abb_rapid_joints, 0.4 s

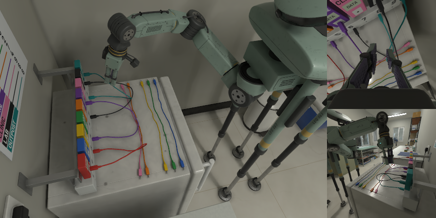R joints 65 114 -73 89 101 -98 56, 762 -158 177, 24 -12 -96, -46 -89 0, 22. Torso joints 576. Base. Camera 761 526 821, -20 -59 -78, -96 26 5
MoveAbsJ [64.8,113.7,-72.6,89.1,101.0,-97.7,56.2], vmax, fine, tool0;
g_MoveTo 22.1;
Set_torso [575.9];
Set_base [0.0,0.0,0.0];

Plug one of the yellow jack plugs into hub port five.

MoveAbsJ [77.9,114.3,-74.5,101.0,101.9,-98.5,86.4], vmax, fine, tool0;
